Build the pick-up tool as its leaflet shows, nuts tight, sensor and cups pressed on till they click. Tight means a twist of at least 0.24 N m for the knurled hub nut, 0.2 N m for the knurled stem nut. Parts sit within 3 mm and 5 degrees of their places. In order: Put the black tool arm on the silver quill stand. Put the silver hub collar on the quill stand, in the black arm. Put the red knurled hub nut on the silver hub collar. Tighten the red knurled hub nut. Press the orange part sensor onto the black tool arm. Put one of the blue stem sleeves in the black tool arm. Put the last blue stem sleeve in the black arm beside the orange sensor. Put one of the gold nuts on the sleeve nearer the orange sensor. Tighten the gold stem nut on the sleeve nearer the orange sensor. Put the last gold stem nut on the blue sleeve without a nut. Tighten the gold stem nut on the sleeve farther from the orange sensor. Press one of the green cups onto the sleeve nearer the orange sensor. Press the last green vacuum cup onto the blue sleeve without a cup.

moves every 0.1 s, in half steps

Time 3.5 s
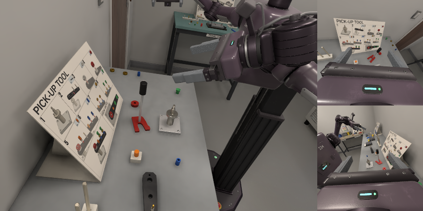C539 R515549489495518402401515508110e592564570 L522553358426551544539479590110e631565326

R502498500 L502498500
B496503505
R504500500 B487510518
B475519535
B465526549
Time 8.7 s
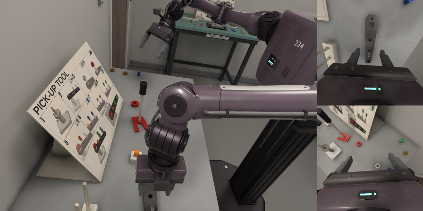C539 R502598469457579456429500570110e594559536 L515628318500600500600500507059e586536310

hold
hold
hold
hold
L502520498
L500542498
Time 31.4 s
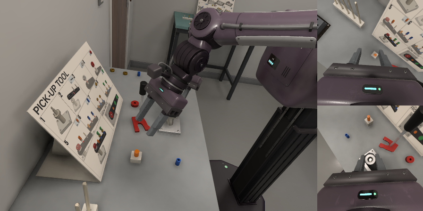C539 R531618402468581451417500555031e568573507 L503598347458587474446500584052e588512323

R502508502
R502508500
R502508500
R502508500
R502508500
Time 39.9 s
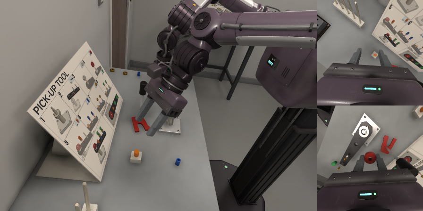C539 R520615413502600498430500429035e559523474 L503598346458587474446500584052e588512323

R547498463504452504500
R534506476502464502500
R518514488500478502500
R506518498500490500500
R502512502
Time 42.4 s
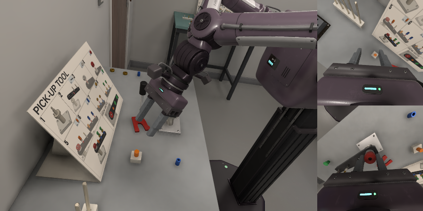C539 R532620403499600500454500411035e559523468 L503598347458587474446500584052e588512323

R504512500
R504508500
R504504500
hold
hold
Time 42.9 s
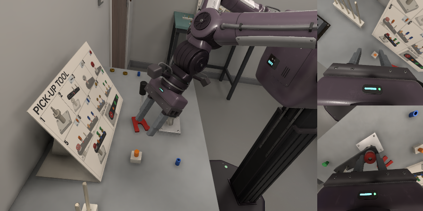C539 R532622403499600500454500411035e559524468 L503598347458587474446500584052e588512323

R504502500500544500500
R504502500498588500500
R504502500498604500500
R504502500498606500500e496512500
R504502500498606500500
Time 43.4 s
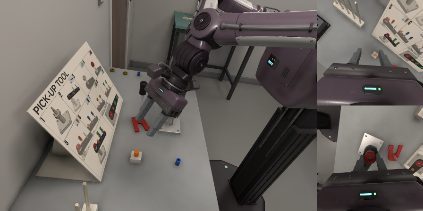C539 R532622403500600500406500465035e557528469 L503598347458587474446500584052e588512323

R506502500498604500500e498504498
R506502500498606500500
R506502500500606500500e500502496
R506502500500604500500e502496494
R506502500500604500500e500500496
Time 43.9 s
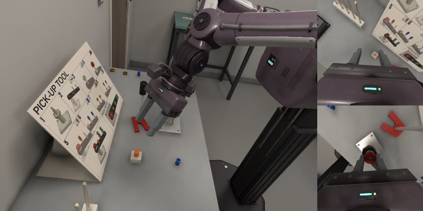C539 R532622403500600500420500559035e557528469 L503598347458587474446500584052e588512323

R506502500500606500500e498506498
R506502500500606500500e498506498
R506502500500606500500e498506498
R506502500500606500500e500502496
R506502500500606500500e500502496
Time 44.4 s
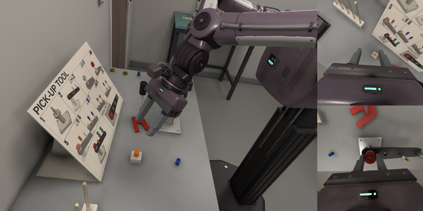C539 R532622403500600500507500600035e557528469 L503598347458587474446500584052e588512323

R506502500500604500500e498506496
R506502500500604500500e498506496
R506502500498606500500e498506496
R506502500498606500500e500502496
R506502500500604500500e498508496
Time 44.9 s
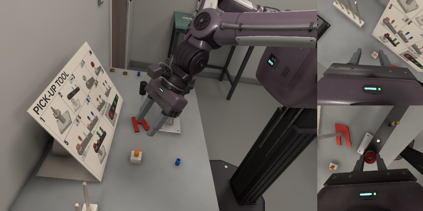C539 R532622404500600500588500547035e557528469 L503598347458587474446500584052e588512323

R506502498500604500500e498506496
R506502498498606500500e498506496
R506502498498606500500e500500496
R506502498498604500500e500502498
R506502500500604500500e500502496
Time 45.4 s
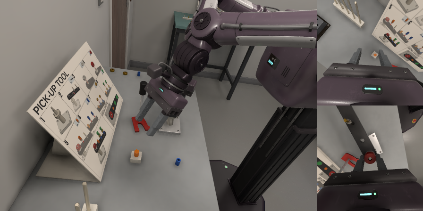C539 R532622404500600500588500452035e557528469 L503598347458587474446500584052e588512323

R506502500500606500500
R504502500500606500500e494520502
R504502500500600500514
R504502500500568500507
R504502500500534500500
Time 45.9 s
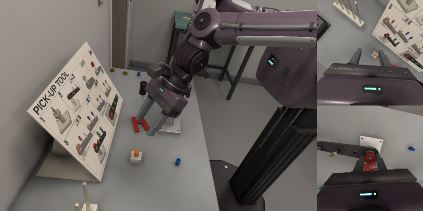C539 R532622403500600500519500402036e556532470 L503598347458587474446500584052e588512323

R504502500500514500500
hold
hold
hold
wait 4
R500498502
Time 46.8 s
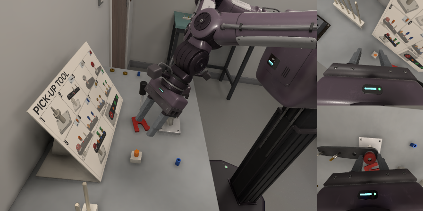C539 R532622403500600500513500401042e556533470 L503598346458587474446500584052e588512323

hold
hold
hold
R504498502500456500500
R504498502500412500500e506478492
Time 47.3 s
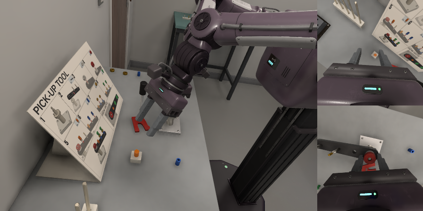C539 R532622403500600500535500406042e556532470 L503598347458587474446500584052e588512323

R502498502500400500500
R502498502500398500500
R502500502500398500500e508476488
R502500500500398500500
R502498500500398500500
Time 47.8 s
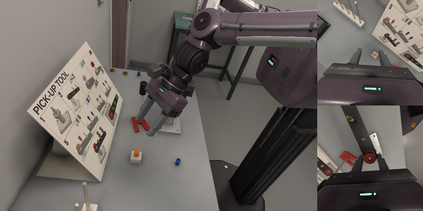C539 R532622403500600500597500477042e558525468 L503598347458587474446500584052e588512323

R502498502500396500500e512472486
R502498502500398500500
R502498502500398500500
R504498502498398500500e514474484
R502498502498398500500
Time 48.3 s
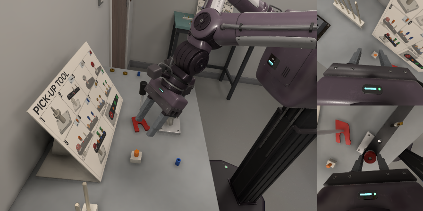C539 R532622403500600500573500569042e562517464 L503598346458587474446500584052e588512323

R502498502500398500500
R502498502500398500500e508490486
R502498502500398502500e500500496
R502498502500398500500e498504498
R502498502500396500500e498504498
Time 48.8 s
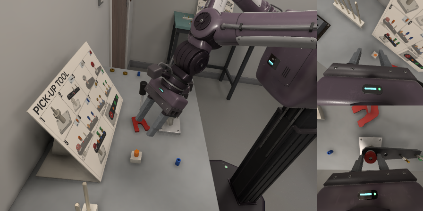C539 R532622403500600500482500598042e564513462 L503598347458587474446500584052e588512323

R502498502500398500500e498504498
R502498502500398500500e500502496
R502498502500398500500e500502496
R502498502500398500500e496506500
R502498502500396500500
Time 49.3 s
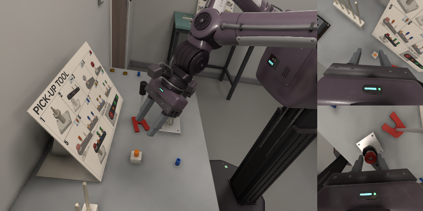C539 R532622403500600500408500540042e564513462 L503598346458587474446500584052e588512323

R502500502500396500500e500500496
R502498502500398500500e496508502
R502498502500398500500e498504498
R502498502500398500500e500500496
R502500502500398500500e498504498
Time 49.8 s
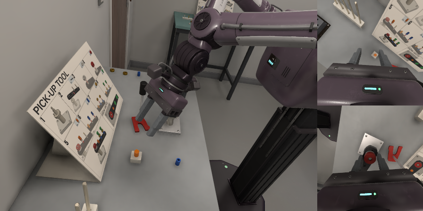C539 R532622403500600500416500445042e565512462 L503598347458587474446500584052e588512323

R502500502500398500500
R502498502500398500500
R502498502500402500460
R502498502500432500460
R504498502500468500460
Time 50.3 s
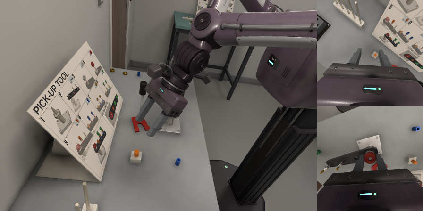C539 R532622403500600500481500402035e568508458 L503598346458587474446500584052e588512323

R502498500500488500464
hold
hold
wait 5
R502498500498546500500
R502498500498592500500
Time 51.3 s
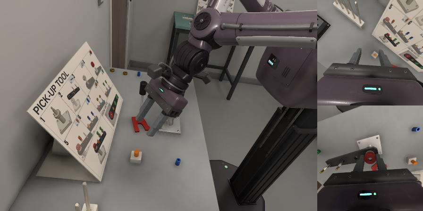C539 R532622403500600500471500404034e567509459 L503598347458587474446500584052e588512323

R502498500500606500500
R502498500500606500500
R502498500498606500500
R502498500498606502500
R502498502500606500500
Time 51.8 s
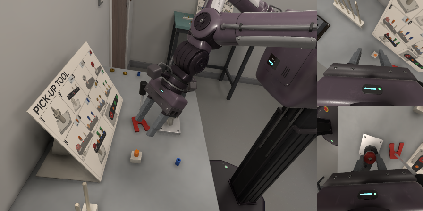C539 R532622403500600500403500474034e562517464 L503598347458587474446500584052e588512323

R502498502500606500500
R504498502500606502500
R504498502498606500500
R504498502500606500500
R504498500500606500500
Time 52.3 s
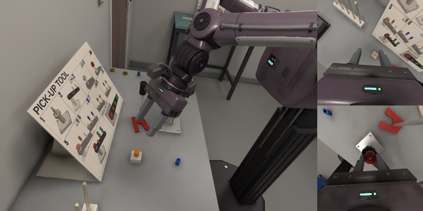C539 R532622403500600500427500569034e558525468 L503598347458587474446500584052e588512323

R504498500500606500500e492526504
R504498500500606500500e498508498
R504498500500606500500e498506498
R504498500500604500500e500500496
R504498500500604500500e500500496
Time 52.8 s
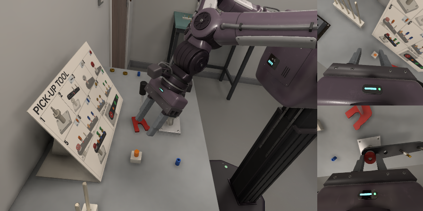C539 R532622403500600500520500598034e557528469 L503598347458587474446500584052e588512323

R504498500500606500500e500500494
R504498500500606500500e498506496
R504498500500606500500e500502496
R504498498498606500500e500502496
R504498498500606500500e498506496
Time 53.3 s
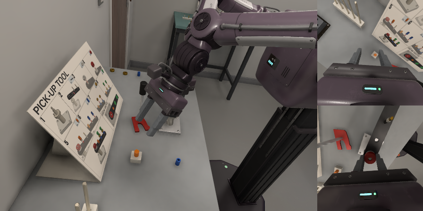C539 R532622404500600500594500534034e557528469 L503598347458587474446500584052e588512323

R504498498500606500500e500500496
R504498498498606502500e500502498
R504498498498606502500e500502498
R502498498500606500500e498506496
R502498498500606500500e498504494
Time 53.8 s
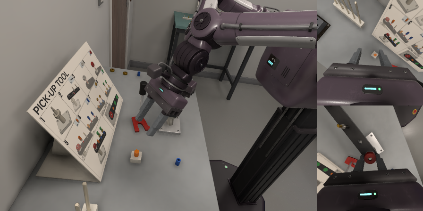C539 R532622404500600500578500438034e557529469 L503598347458587474446500584052e588512323

R502498498498598500514e500500498
R502498500498568500508
R502498500500534502500
R502498500500514502500
hold
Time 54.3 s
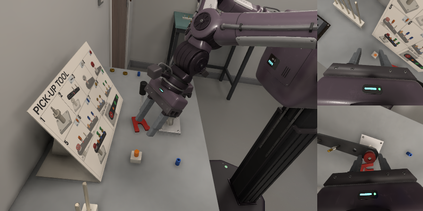C539 R532622403499600500535500406047e557529469 L503598346458587474446500584052e588512323

hold
R502500502
hold
hold
hold
R502498502500454500500
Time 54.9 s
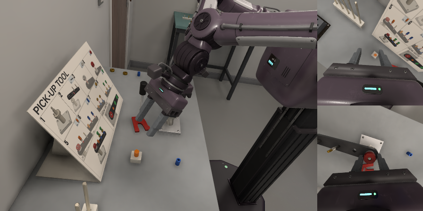C539 R532622403500600500539500408042e557529470 L503598346458587474446500584052e588512323

R502498502500408500500
R502498502500394500500e508476486
R502498502500394500500
R502498502500394500500e512472484
R502498502500394500500
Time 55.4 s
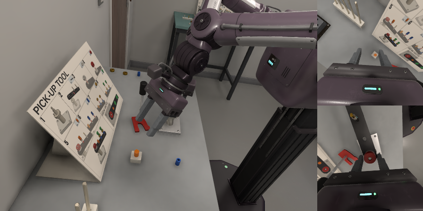C539 R532622403500600500599500485042e559522467 L503598347458587474446500584052e588512323

R502498502500394500500
R502498502500394500500e514472480
R502498502500394500500
R502498502500394500500
R504500504500394500500
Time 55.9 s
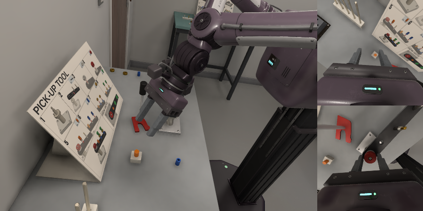C539 R532622403500600500564500577042e563515463 L503598346458587474446500584052e588512323

R502498504500396502500e504494492
R502498502500396502500e498502498
R502498502500394500500e496506500
R502500502500394500500e496508500
R502498502500394500500
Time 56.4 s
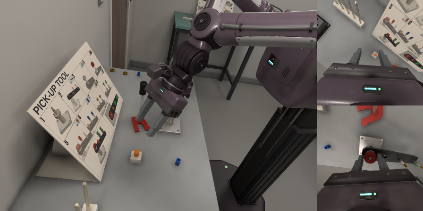C539 R532622403500600500469500595042e564514462 L503598347458587474446500584052e588512323

R502498502500394500500e500500494
R502498502500394500500e496508500
R502500502500394500500e498506498
R500498502500394500500e498504498
R502498502500394500500e496506498
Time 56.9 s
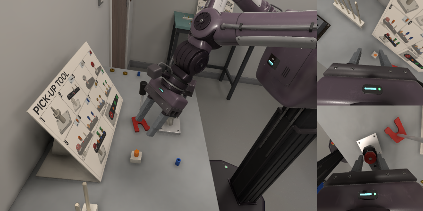C539 R532622403500600500403500523042e564513462 L503598347458587474446500584052e588512323

R502498502500394500500e500502496
R502498502500394500500e502500494
R502498502500394500500e498504496
R504500502500394500500e496506498
R502500502500394500500e500500494
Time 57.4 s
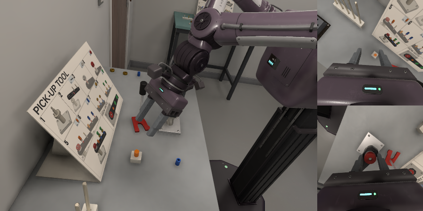C539 R532622403500600500430500429042e564513462 L503598347458587474446500584052e588512323

R502500504500394500500
R502498502500400500460
R504498502500432500460
R504498502500466500460
R502498502500486500500
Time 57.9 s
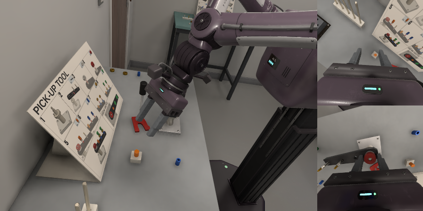C539 R532622403500600500487500401035e567509459 L503598346458587474446500584052e588512323

hold
R500498502500500500490
R500498502500502500490
R500498502500502500490
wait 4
R500498502500546500500
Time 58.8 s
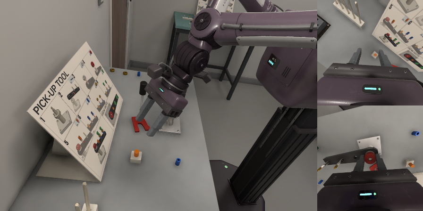C539 R532622403500600500487500401033e567509459 L503598347458587474446500584052e587512323

R500500502500592500500
R500500502500606500500
R502500502500606500500
R502500504500608500500
R502500504500608500500
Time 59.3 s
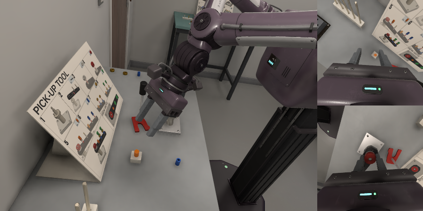C539 R532622403500600500411500453033e562516464 L503598346458587474446500584052e588512323

R502500504500606500500
R502500504500606500500
R504500504500606500500
R504500504500606500500
R504500504500606500500
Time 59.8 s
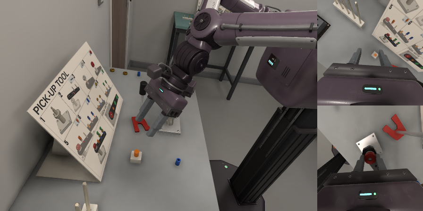C539 R532622403500600500414500551033e558525468 L503598346458587474446500584052e588512323

R504500504500608500500e492526506
R506500504500606500500
R506500504500606500500e498508500
R506500502500606500500e500500496
R506500502500606500500e500500496
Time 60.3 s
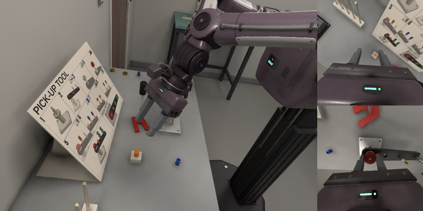C539 R532622403500600500500500600033e557529469 L503598346458587474446500584052e588512323

R506500502498606500500e500500496
R506500502500606500500e498506498
R506500500500606500500e498506496
R506500500498606500500e500500496
R506500500500606500500e500500494
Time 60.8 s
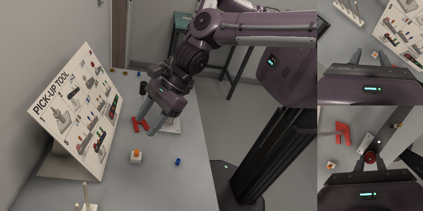C539 R532622404500600500585500552033e557528470 L503598347458587474446500584052e588512323

R506500500500606500500e498506498
R504500500500606502500e500502496
R504500500500606502500e498508496
R504500500500606502500e500502496
R502500500500606502500e500500494
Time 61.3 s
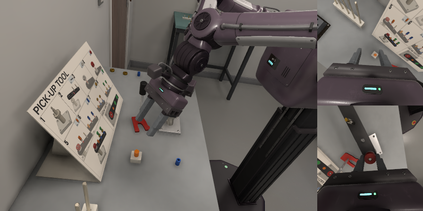C539 R532623404500600500589500454033e557529470 L503598347458587474446500584052e588512323

R502500500500606502500e500500494
R502500500500600502514
R502500500500568502509
R502500500500534500500
R502498502500514500500
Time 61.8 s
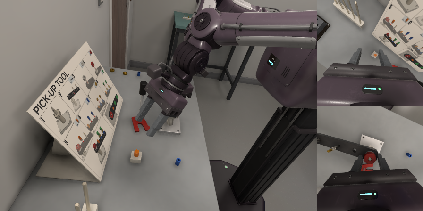C539 R532623403500600500535500406047e556531470 L503598347458587474446500584052e588512323

R502498502
hold
hold
hold
hold
R502498502500454500500e504486492
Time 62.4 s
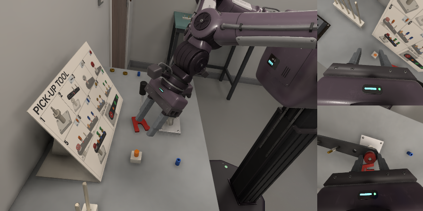C539 R532623403500600500538500408042e556531470 L503598347458587474446500584052e588512323

R502498502500408500500
R502498502500396500500e510470486
R504498502500394500500
R502498500500394502500
R502498500500394500500
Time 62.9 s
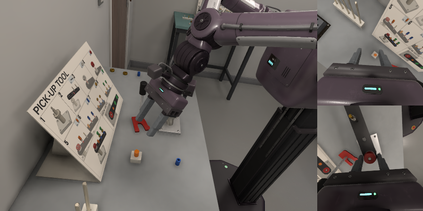C539 R532623403500600500599500483042e559523468 L503598346458587474446500584052e588512323

R502498502500394500500e512472484
R502498504500394500500
R502498502500394500500
R502498502500394500500e516474480
R502498502500394500500
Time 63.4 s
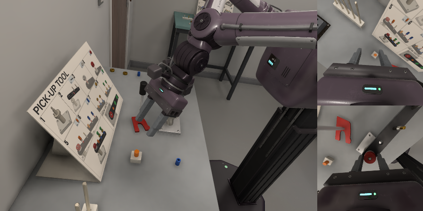C539 R532623403500600500566500575042e563515463 L503598347458587474446500584052e588512323

R502498502500394500500e506490490
R502500502500396500500e498504500
R502500502498396500500e500502498
R502498502500394500500e500500496
R502498502500394500500e498504498
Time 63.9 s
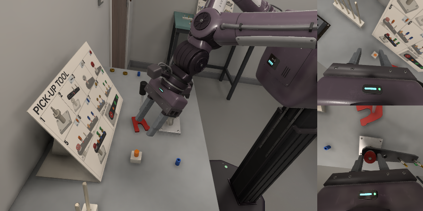C539 R532622403500600500470500596042e564513462 L503598347458587474446500584052e588512323

R502500502500394500500e496506500
R502498502500394500500e498504498
R502498502500394500500e500502496
R502500502500394500500e500502496
R502498502500394500500e500502496
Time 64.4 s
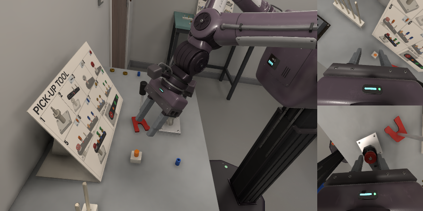C539 R532623403500600500403500525042e564513462 L503598347458587474446500584052e588512323

R502498502500394500500e498502496
R502498502500394500500e496506498
R502498502500394500500e496506500
R502500502500394500500
R502500502500394500500e510488486
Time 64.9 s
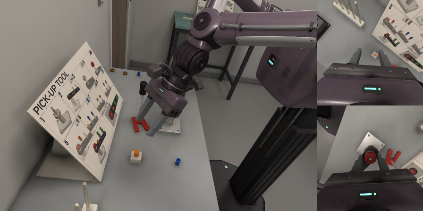C539 R532623403500600500428500430042e564513461 L503598347458587474446500584052e588512323

R502498502500394500500
R502498502500400500460
R502498502500430500460
R502498502500466500460
R502498502500488500500
